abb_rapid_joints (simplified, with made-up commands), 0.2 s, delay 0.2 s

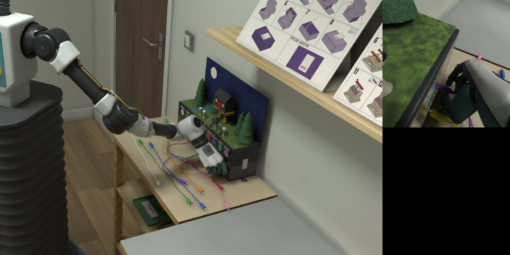R joints -5 50 58 9 -64 134, 253 -762 26, 30 -26 -92, -65 -76 0, 7, tips 17 32 106, 18 63 108, 6 44 64, -10 42 57, -22 41 51. Torso joints 424. Base. Camera -1311 -1097 1067, 84 25 -47, 33 -94 8
MoveAbsJ [-4.7,49.6,58.4,8.5,-63.7,134.3], v10, fine, tool0;
g_MoveTo 6.5;
Set_thumb [17.1,32.0,105.8];
Set_index [18.2,62.9,108.0];
Set_middle [6.2,44.1,63.6];
Set_ring [-9.8,42.2,57.0];
Set_little [-21.9,41.5,51.4];
Set_torso [424.1];
Set_base [0.0,0.0,0.0];

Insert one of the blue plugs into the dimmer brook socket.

MoveAbsJ [-8.4,51.6,63.3,10.8,-66.0,136.4], v100, fine, tool0;
g_MoveTo 8.8;
Set_thumb [17.1,29.3,106.0];
Set_index [17.2,63.7,107.7];
Set_middle [6.2,43.8,73.7];
Set_ring [-9.8,40.7,63.8];
Set_little [-21.3,39.9,57.2];
Set_base [0.0,-0.1,0.0];
